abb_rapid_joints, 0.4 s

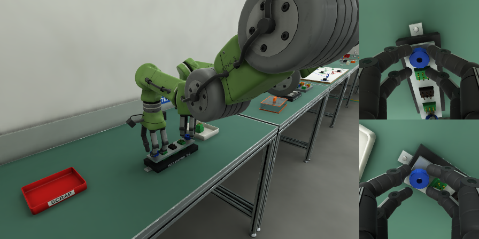R joints -14 11 17 67 141 117 31, 520 -92 73, 0 0 -100, -55 83 0, 19, tips 19 -18 146, 18 18 146, -18 17 146, -18 -18 147. L joints -14 6 31 54 143 112 -34, 522 85 73, 0 0 -100, 98 -21 0, 18, tips 18 17 147, 18 -17 147, -18 -18 147, -18 17 147. Torso joints 846. Base. Camera 13 479 459, 64 -66 -39, -72 -70 0
T_ROB_R: MoveAbsJ [-13.6,11.4,16.7,66.9,140.7,116.9,31.0], vmax, fine, tool0;
T_ROB_R: g_MoveTo 19.4;
T_ROB_R: Set_thumb [18.7,-17.8,146.3];
T_ROB_R: Set_index [18.4,17.6,146.4];
T_ROB_R: Set_middle [-18.4,17.4,146.4];
T_ROB_R: Set_ring [-18.4,-18.1,146.5];
T_ROB_L: MoveAbsJ [-14.5,6.0,31.4,54.2,143.3,111.8,-33.8], vmax, fine, tool0;
T_ROB_L: g_MoveTo 18.4;
T_ROB_L: Set_thumb [18.4,17.2,147.0];
T_ROB_L: Set_index [18.4,-17.2,146.7];
T_ROB_L: Set_middle [-18.4,-17.8,146.8];
T_ROB_L: Set_ring [-18.4,17.3,146.5];
Set_torso [845.6];
Set_base [0.0,0.0,0.0];

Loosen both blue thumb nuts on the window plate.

T_ROB_R: MoveAbsJ [-13.7,13.0,13.0,69.6,140.2,117.6,86.8], vmax, fine, tool0;
T_ROB_R: g_MoveTo 19.3;
T_ROB_R: Set_thumb [18.6,-18.1,146.1];
T_ROB_R: Set_index [18.4,17.5,146.4];
T_ROB_R: Set_middle [-18.4,18.0,146.5];
T_ROB_R: Set_ring [-18.4,-18.0,146.5];
T_ROB_L: MoveAbsJ [-14.4,4.1,36.4,50.1,144.3,110.1,-89.3], vmax, fine, tool0;
T_ROB_L: g_MoveTo 17.9;
T_ROB_L: Set_index [18.4,-17.3,146.6];
T_ROB_L: Set_middle [-18.4,-17.7,146.9];
T_ROB_L: Set_ring [-18.4,16.9,146.8];
